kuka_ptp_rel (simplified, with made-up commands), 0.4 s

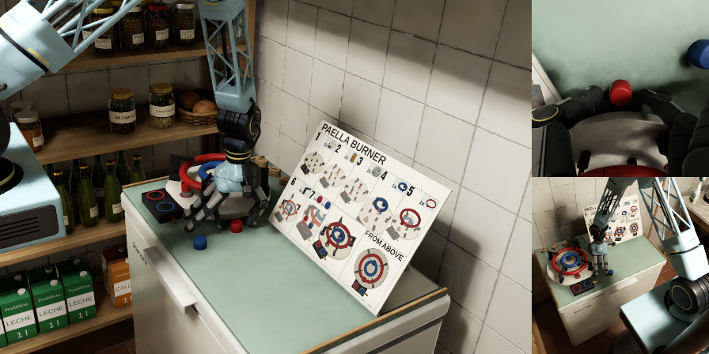R joints 0 48 10 116 -27 18 -128, 627 83 888, 1 0 -100, -94 35 -1, 48, tips 0 -36 176, 30 123 159, 0 34 178, -30 122 159. Torso joints 651. Base. Camera 20 -906 1623, 51 73 -46, 83 -55 5

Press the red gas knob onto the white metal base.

GRIP(25.4)
SET_thumb({thumb_x 0.0, thumb_y 12.6, thumb_z 0.1})
SET_middle({middle_x 0.0, middle_y -12.4, middle_z 0.1})
